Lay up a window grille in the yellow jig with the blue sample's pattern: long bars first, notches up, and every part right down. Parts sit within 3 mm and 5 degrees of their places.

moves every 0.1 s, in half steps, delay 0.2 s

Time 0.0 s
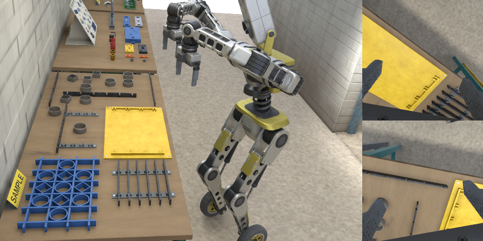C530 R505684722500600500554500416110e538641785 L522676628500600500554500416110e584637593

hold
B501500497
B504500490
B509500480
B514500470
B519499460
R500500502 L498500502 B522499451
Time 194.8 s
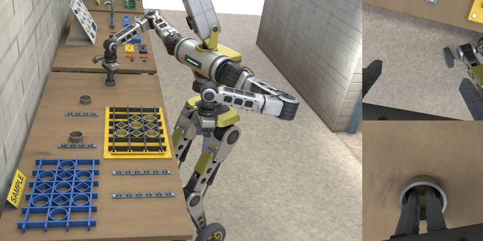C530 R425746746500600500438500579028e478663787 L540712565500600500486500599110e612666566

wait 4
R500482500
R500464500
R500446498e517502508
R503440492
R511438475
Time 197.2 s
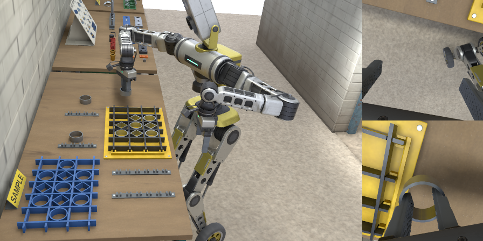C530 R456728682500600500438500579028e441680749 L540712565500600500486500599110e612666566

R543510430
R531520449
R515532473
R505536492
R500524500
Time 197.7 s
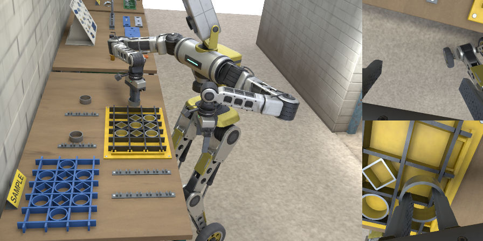C530 R467731663500600500439500579028e436686727 L540712565500600500486500599110e612666566

hold
hold
R500498500
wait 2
R502504500
R502508502498498500500
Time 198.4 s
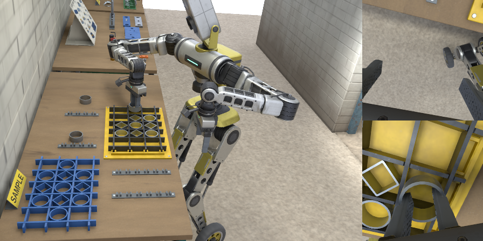C530 R468735663500600500439500579028e436687727 L540712565500600500486500599110e612666566

R502512502e499496508
R500514500e500498502
R500516500
R500520500
R500522500
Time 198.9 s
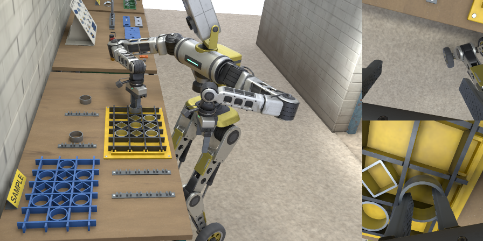C530 R468738663500600499438501578028e436688728 L540712565500600500486500599110e612667566

R500522500
R500518500
R500512500
R500506500
hold
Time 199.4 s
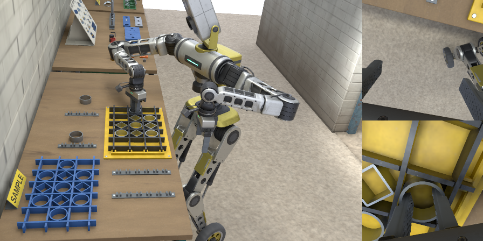C530 R468743663500600499438501578028e437690729 L540712565500600500486500599110e612667566

hold
R500500500500500500490
R500500500500500500490
R500500500500500500490
R500500500500500500495
hold
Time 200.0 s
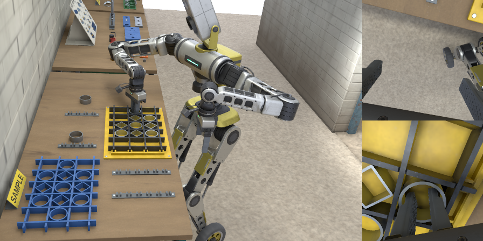C530 R468744663500600499438501578016e437690729 L540712565500600500486500599110e612667566

hold
R500490500
R500472500
R498452498
R493436493500500502500
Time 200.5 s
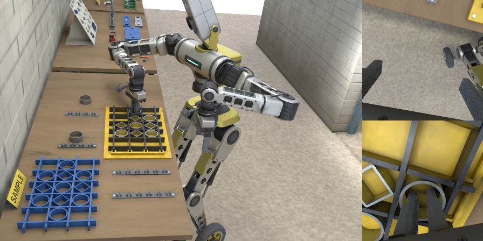C530 R468741663500600499438501578013e437689729 L540712565500600500486500599110e612667566

R478436478498500504497
R458452458495500506500
R440474438495500506500
R427490424495502506500
R422498418495502508500
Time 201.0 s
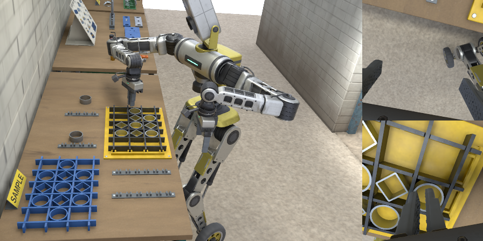C530 R459728655497600497438500578010e435683723 L540712565500600500486500599110e612667566

R418500417493500509500
R418500417493500509500
R418500417493500509500
R418500415493500509500
R418500415493500509500
